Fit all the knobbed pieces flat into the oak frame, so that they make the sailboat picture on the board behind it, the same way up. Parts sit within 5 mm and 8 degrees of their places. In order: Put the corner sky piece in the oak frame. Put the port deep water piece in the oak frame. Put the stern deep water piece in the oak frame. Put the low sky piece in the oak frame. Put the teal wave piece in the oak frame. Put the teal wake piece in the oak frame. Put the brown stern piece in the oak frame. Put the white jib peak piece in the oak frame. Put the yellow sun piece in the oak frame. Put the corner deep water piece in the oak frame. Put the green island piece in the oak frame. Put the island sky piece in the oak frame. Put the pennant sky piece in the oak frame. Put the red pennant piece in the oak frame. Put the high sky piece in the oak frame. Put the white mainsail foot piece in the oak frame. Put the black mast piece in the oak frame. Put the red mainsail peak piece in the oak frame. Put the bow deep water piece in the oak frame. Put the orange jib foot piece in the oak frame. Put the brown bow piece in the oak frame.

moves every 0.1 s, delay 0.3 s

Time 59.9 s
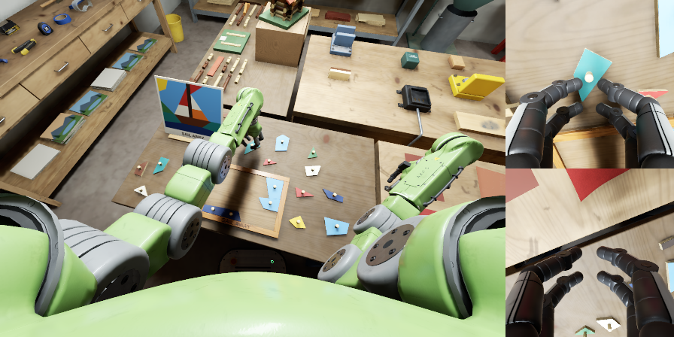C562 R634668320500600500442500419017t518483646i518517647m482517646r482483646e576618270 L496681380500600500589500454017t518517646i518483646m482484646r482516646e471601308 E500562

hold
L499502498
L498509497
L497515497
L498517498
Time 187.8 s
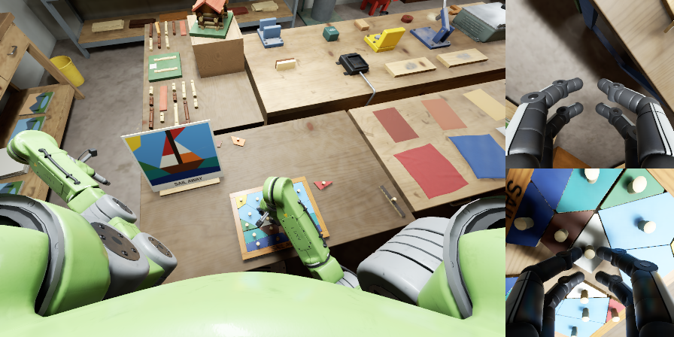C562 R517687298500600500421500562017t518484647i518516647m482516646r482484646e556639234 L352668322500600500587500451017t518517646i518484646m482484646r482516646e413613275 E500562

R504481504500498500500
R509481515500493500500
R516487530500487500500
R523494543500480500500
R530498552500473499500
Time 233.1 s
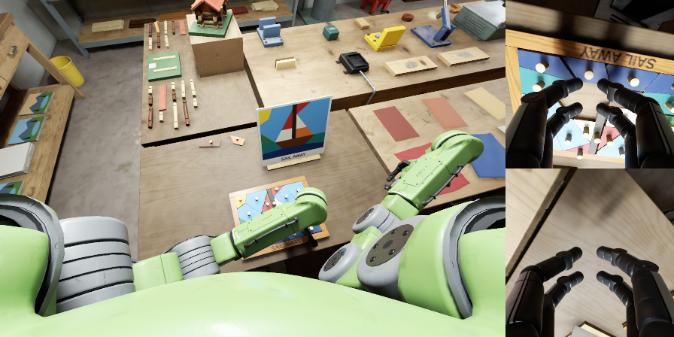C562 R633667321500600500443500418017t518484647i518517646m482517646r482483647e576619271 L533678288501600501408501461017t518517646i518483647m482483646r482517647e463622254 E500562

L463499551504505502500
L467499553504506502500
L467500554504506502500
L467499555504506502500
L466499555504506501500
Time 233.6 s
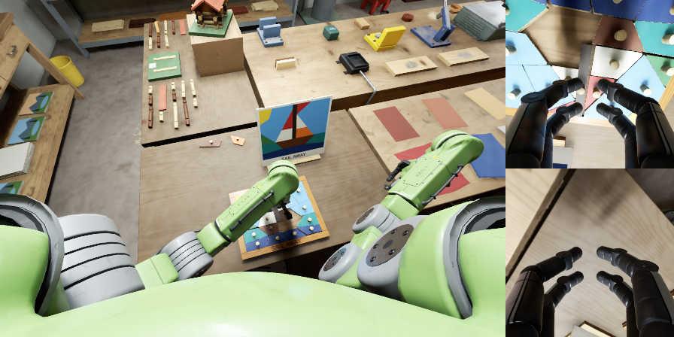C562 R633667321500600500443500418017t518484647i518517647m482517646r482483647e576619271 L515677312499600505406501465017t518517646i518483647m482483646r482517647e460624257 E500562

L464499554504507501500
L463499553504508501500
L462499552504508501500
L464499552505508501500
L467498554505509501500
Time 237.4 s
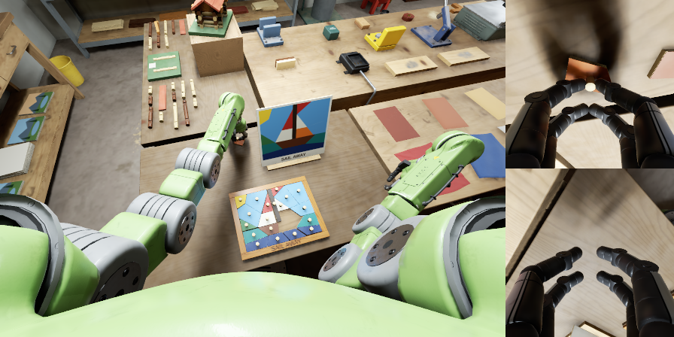C562 R633667321500600500443500418017t518484647i518517646m482517646r482483647e576619270 L480686396501598521400500505009t518513646i518488646m482492644r482507644e463610308 E500562

L502481463500522500500
L507491445499533500500
L513497434499541500500
L519499428499544500500
L523501426499545500500
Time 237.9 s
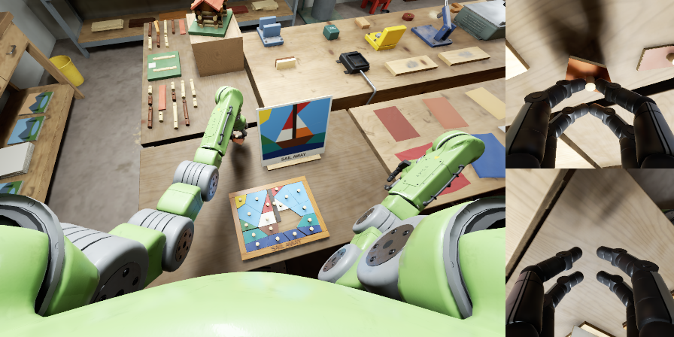C562 R633667321500600500443500418017t518484647i518517646m482517646r482483647e576618270 L481675385506598521404500527009t518513646i518488646m482492644r482507644e460619293 E500562

L526501427499546500500
L529501428498547500500
L532500430498547500500
L536501433498548500500
L539501437499549500500
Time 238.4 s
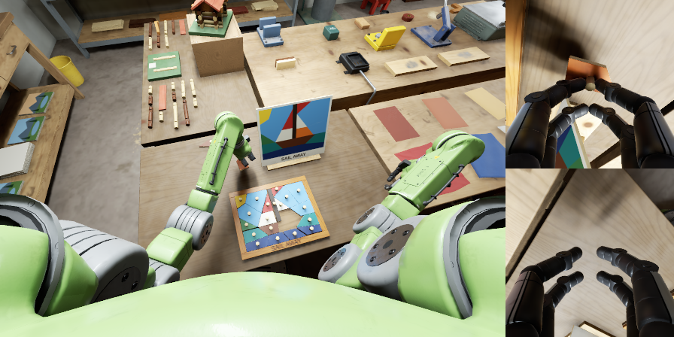C562 R633667321500600500443500418017t518484647i518517646m482517646r482483647e576618271 L493674348518598512452498588009t518513646i518488646m482492644r482507644e457629268 E500562

L543500440499550500500
L547500444498549500500
L550500448498548500500
L550501454499544499500
L546503460499538499500
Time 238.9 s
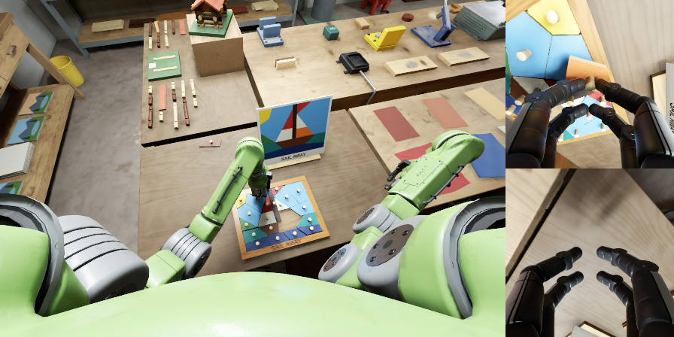C562 R633667321500600500443500418017t518484647i518517646m482517646r482483647e576618271 L514674315519598494536499593009t518513646i518488646m482492644r482507644e459630258 E500562

L535504470499528499500
L520504482499517499500
L509503491499509499500
L502502496
hold
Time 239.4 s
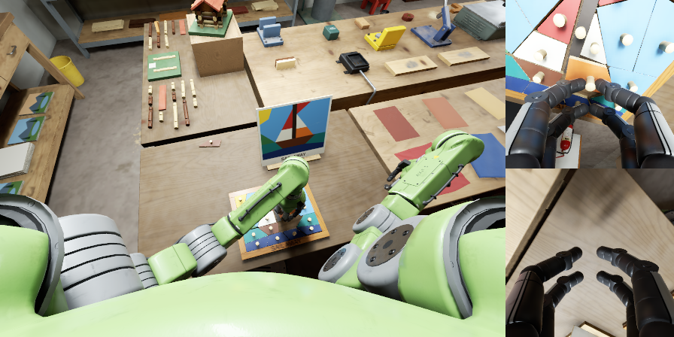C562 R633667321500600500443500418017t518484647i518517646m482517646r482483647e576618271 L535676295510598483585500552009t518513646i518488646m482492644r482507644e468628261 E500562

hold
hold
L499505499
L499511499500499500500
L499515499
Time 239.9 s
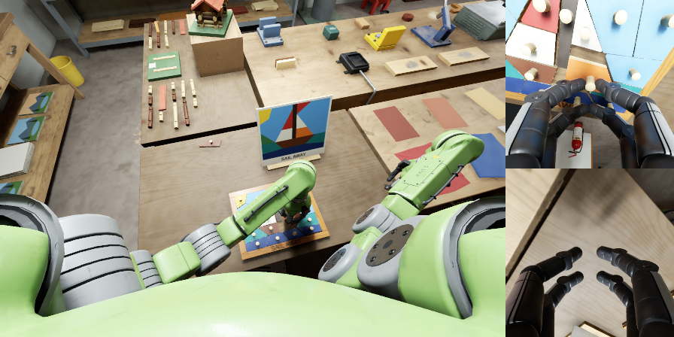C562 R633667321500600500443500418017t518484647i518517646m482517646r482483647e576618271 L537677294510598482588500548009t518513646i518488646m482492644r482507644e469629261 E500562

L499514500
L498511501
L497506501
L496503502
L496502503
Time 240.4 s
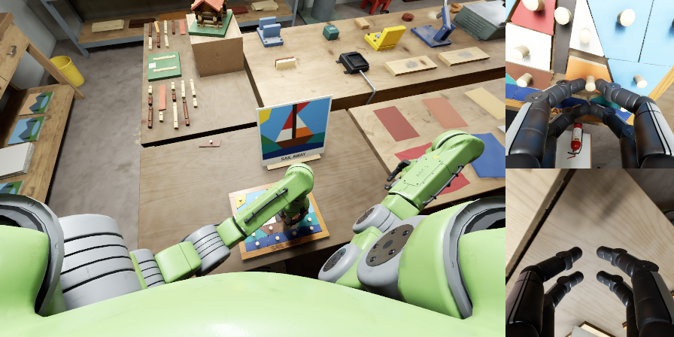C562 R633667321500600500443500418017t518484647i518517646m482517646r482483647e576618271 L537683294510598482587500549009t518513646i518488646m482492644r482507644e469631261 E500562

L497501502
L498500501
hold
L499500499
hold
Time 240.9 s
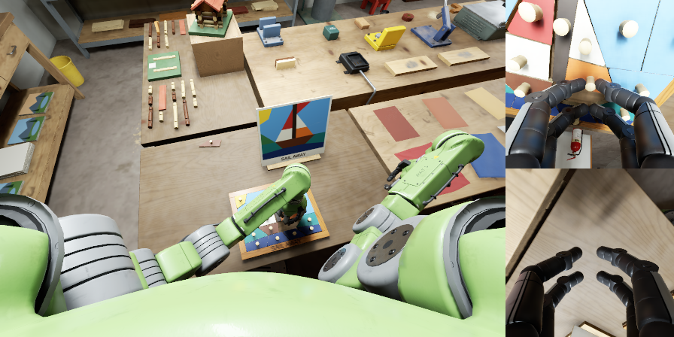C562 R633667321500600500443500418017t518484647i518517646m482517646r482483647e576618271 L536684296510598482587500549009t518513646i518488646m482492644r482507644e468631261 E500562

Lt500495499i499506498m500501500r500499499
Lt500496499i499505499
Lt500499500i500502500r500499500
Lt500501500i500499500m500499500r500501501
Lt500502500m500498500r500502501
Lt500502500i500498500m500497500r500503500
Lt500502500i500498500
hold
Li500498500m500497501r500506501
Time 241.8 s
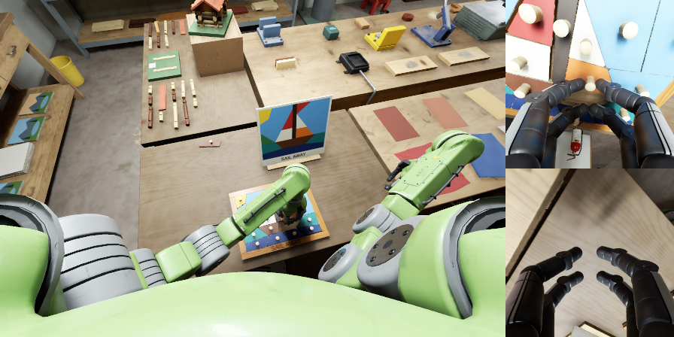C562 R633667321500600500443500418017t518484647i518517647m482517646r482483647e576618271 L536685296510598482587500549012t518514646i518487646m482491644r482508645e468631261 E500562

Lt500501500m500496501r500506501
Lm500495501r500506501
Li500499500m500496501r500503501
Lm500498501r500502501
Lm500499501
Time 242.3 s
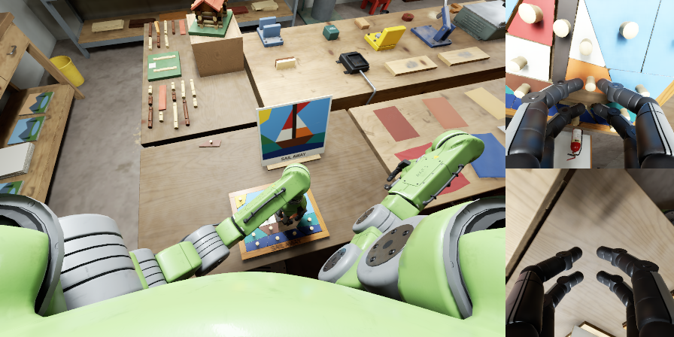C562 R633667321500600500443500418017t518484647i518517646m482517646r482483647e576618271 L536685296510598482587500549016t518516646i518484646m482486645r482515646e468631261 E500562

L499499499
L499495499
L498490500
L497483501500498500500
L495478504500495500500
L489482512499488499500
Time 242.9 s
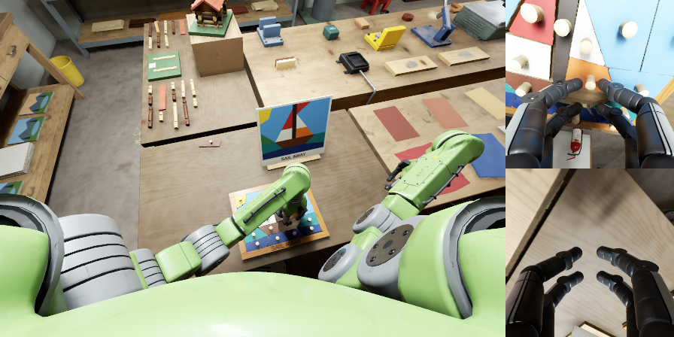C562 R633667321500600500443500418017t518484647i518517646m482517646r482483647e576618271 L536683296510598482587500549017t518517646i518483646m482483646r482517646e468631261 E500562

L482490520499480499500
L476496527498473499500
L473498531498470498500
L471500532499468498500
L471500533499468498500
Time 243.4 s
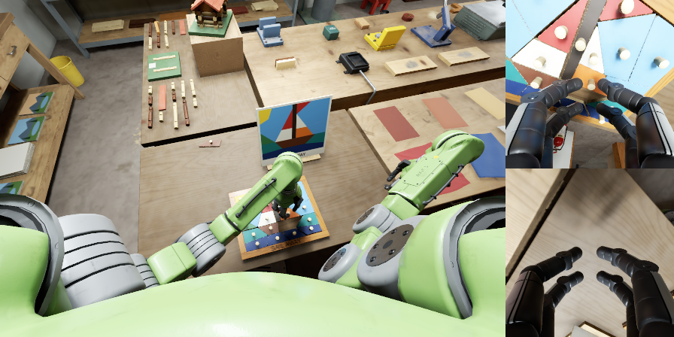C562 R633667321500600500443500418017t518484647i518517646m482517646r482483647e576618271 L529676304516597484570500571017t518517646i518483646m482483647r482517646e464629261 E500562

L470499533499467498500
L470499533500467498500
L470500532500468498500
L469500533501468498500
L468499533501468498500
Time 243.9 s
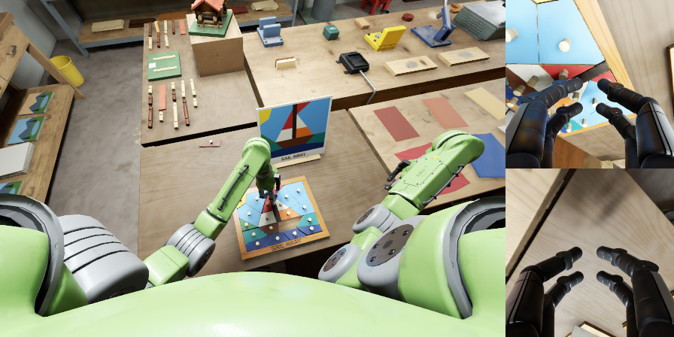C562 R633667321500600500443500418017t518484647i518517646m482517646r482483647e576618271 L515676322527596494519500598017t518517646i518483646m482483647r482517646e458630261 E500562

L468499532501468498500
L468499532501467498500
L468499532502467498500
L468499532503467498500
L467499532503467498500
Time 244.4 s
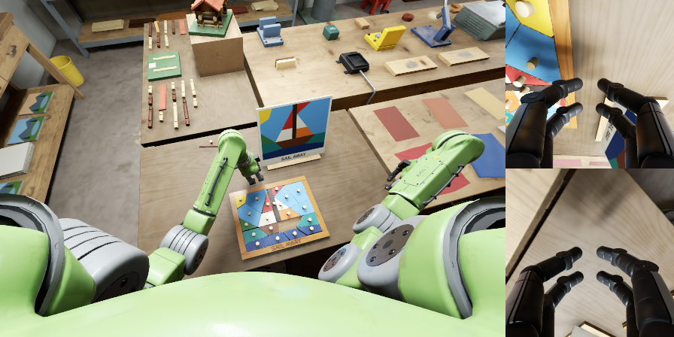C562 R633667321500600500443500418017t518484647i518517646m482517646r482483647e576618271 L499675340530595511461501592017t518517646i518483646m482483647r482517646e455630262 E500562

L467499531503468499500
L467499531503468499500
L467499531503467499500
L467499530503467499500
L467499530503467500500
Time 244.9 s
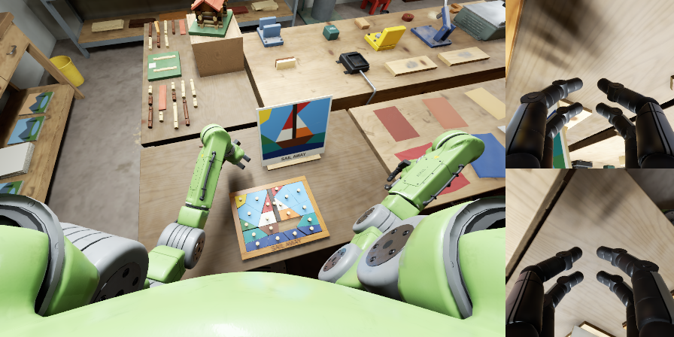C562 R633667321500600500443500418017t518484647i518517646m482517646r482483647e576618271 L481675358520593530416501555017t518517646i518483646m482483647r482517647e453630265 E500562

L467499529503467500500
L467499529503468501500
L468499529503468501500
L468498529503467501500
L469499528503468501500
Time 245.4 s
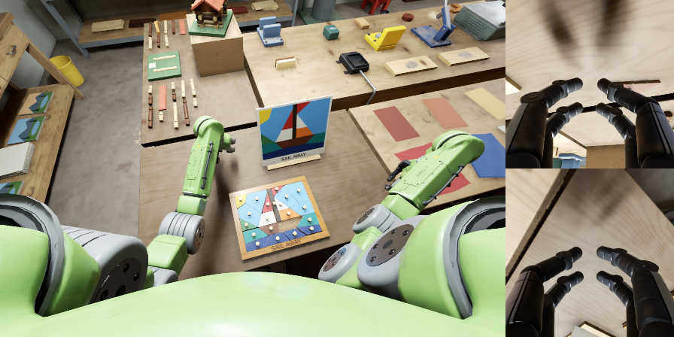C562 R633667321500600500443500418017t518484647i518517646m482517646r482483647e576618271 L464675374500592540400501499017t518517646i518483646m482483647r482517647e453628273 E500562

L472501525503471502500
L476503521503475502500
L484503513502484501500
L492503506501492501500
L497502501500497501500
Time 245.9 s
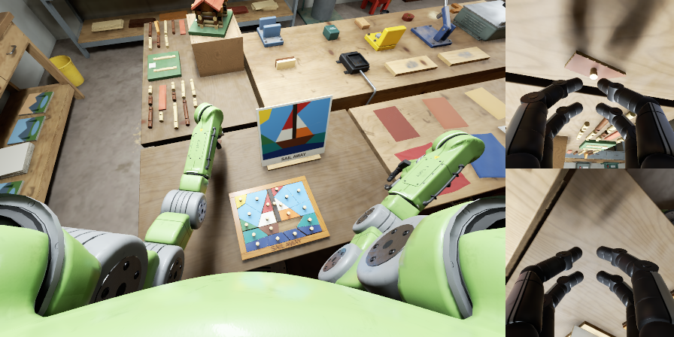C562 R633667321500600500443500418017t518484647i518517646m482517646r482483647e576618270 L448676388477590538415500447017t518517646i518483646m482483647r482517647e454623287 E500562

hold
hold
hold
L501507498
L501515497
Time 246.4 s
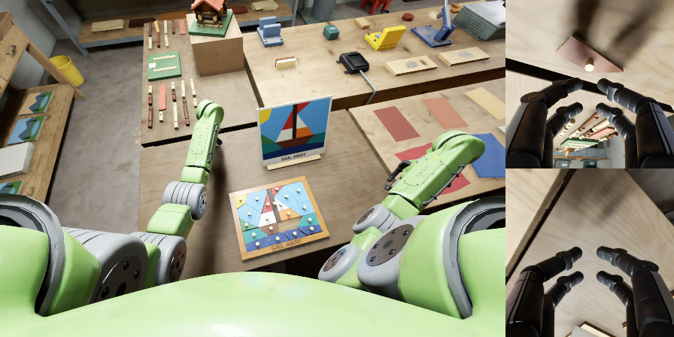C562 R633667321500600500443500418017t518484647i518517647m482517646r482483647e576618270 L446677390473589536419500441017t518517646i518483646m482483647r482517647e454622290 E500562

L501518497
L500515499t500498500i500502500m500502500r500498500
L499511499t500497499i500503499m500504499r500496499
L499506499t500495498i500507497m500508497r500492497
L499503498t500499500i500501500m500501500r500499500
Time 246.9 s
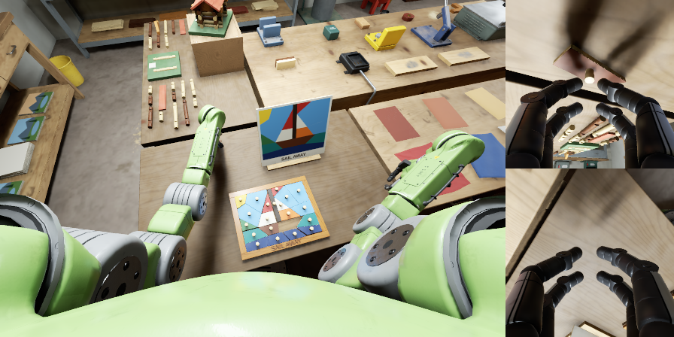C562 R633667321500600500443500418017t518484647i518517646m482517646r482483647e576618270 L446684389473589536419499441017t518516646i518484646m482484647r482516647e454623290 E500562

Lt500498499i500504499m500504499r500496499
L499500499t500499500i500502500m500501500r500499500
Lt500498500
Li500502500m500501500r500499500
hold
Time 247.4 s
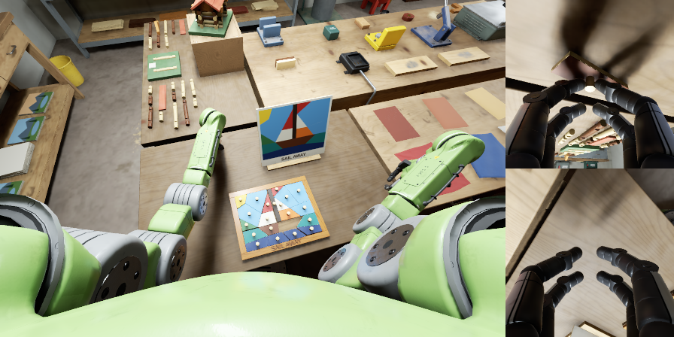C562 R633667321500600500443500418017t518484647i518517646m482517646r482483647e576618270 L446686390473589536419500441010t518513645i518487645m482489645r482511645e454623290 E500562

Lt500498499i500503499m500501500r500499500
Lt500497499m500501500r500499500
Lr500499500
Li500503499
L499496499m500501500
L499490499i500504499
L500481498
L503472495500503500500
L509471489500509500500
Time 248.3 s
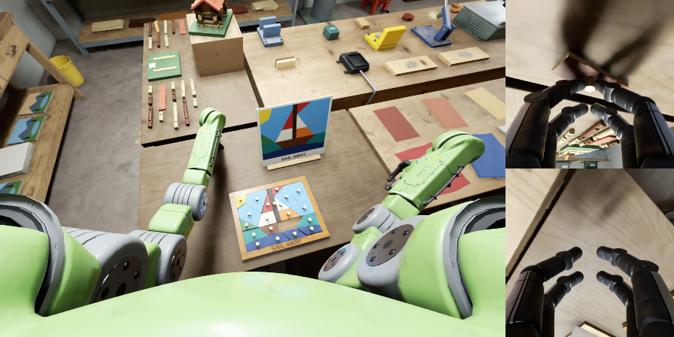C562 R633667321500600500443500418017t518484647i518517647m482517646r482483647e576618270 L446684390473589536419500441008t518512646i518488646m482491645r482509645e454623290 E500562

L518481479500517500500m500501500r500499500
L526491471500525500500t500496499i500505498m500502499r500498499
L532497465500531500500i500506498r500497499
L535500462500534500500t500495499i500507498m500502499r500497499
L537501460499535500500m500502499
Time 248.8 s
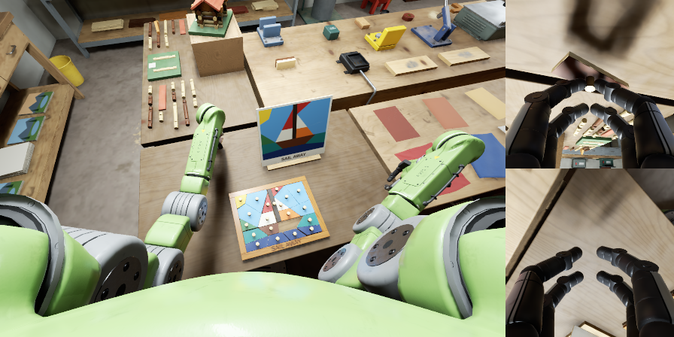C562 R633667321500600500443500418017t518484647i518517646m482517646r482483647e576618270 L454673382482589542408500461008t518512646i518488646m482492645r482508645e454625279 E500562

L537501460499535499500t500495498
L537501460499535499500
L537500459500535500500
L537500458500535500500
L537500458499535499500
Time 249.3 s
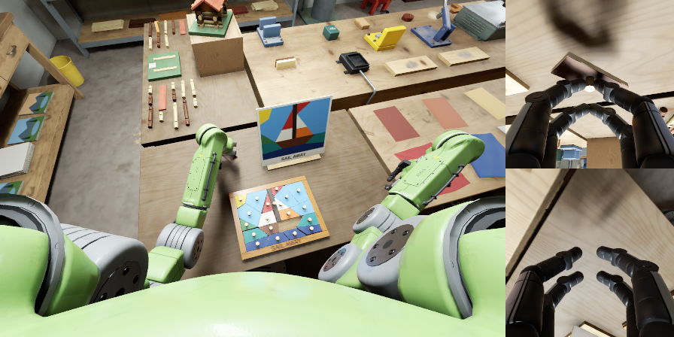C562 R633667321500600500443500418017t518484647i518517647m482517646r482483647e576618271 L474673363509589544402500521007t518511646i518488646m482493644r482507644e452630260 E500562

L536500458499535499500
L536500458500535499500
L536501458499536499500
L536501458499536500500
L536500457499536500500
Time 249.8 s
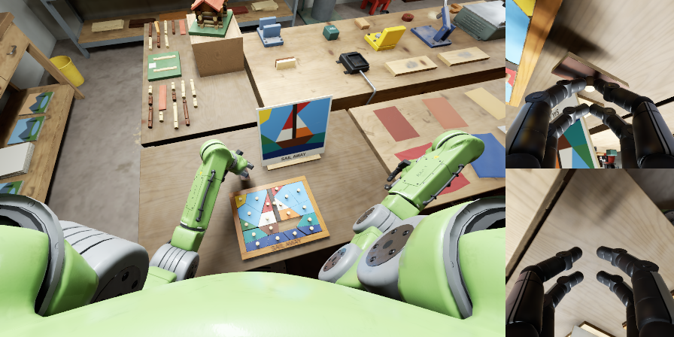C562 R633667321500600500443500418017t518484647i518517646m482517646r482483647e576618271 L494673341533589531432499574007t518511646i518488646m482493644r482507644e450631249 E500562

L536500456499535499500
L535500457499535499500
L535500457499536499500
L535499457500536499500
L534500457499535500500
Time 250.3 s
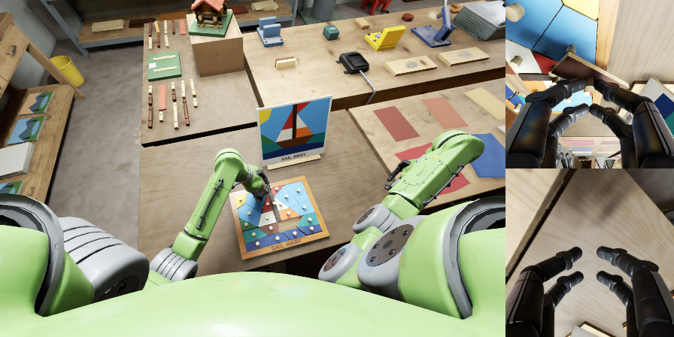C562 R633667321500600500443500418017t518484647i518517646m482517646r482483647e576618271 L513673318544589506489499599007t518511646i518488646m482493644r482507644e450630247 E500562

L534500457499535500500
L531501459499533499500
L527503464499530499500
L521505472499523500500
L512505483500514500500
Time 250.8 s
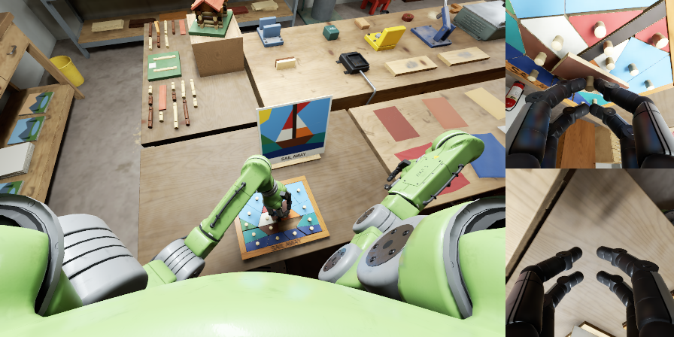C562 R633667321500600500443500418017t518484647i518517646m482517646r482483647e576618271 L530673296539590479548499588007t518511646i518488646m482493644r482507644e455630253 E500562

L505504491500506499500
hold
hold
hold
hold
